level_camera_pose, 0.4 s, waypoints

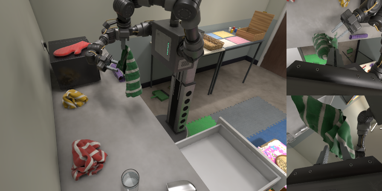R -153 514 914, 87 8 -48, 47 -43 77, 36. L -108 367 879, -10 97 23, -16 -25 95, 4. Camera 1739, 0 63 78, 100 0 0
R462628479587508452547457577036 L473592470490597523484475595004

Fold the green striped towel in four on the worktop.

R462628478 L473592470490597523484475595003
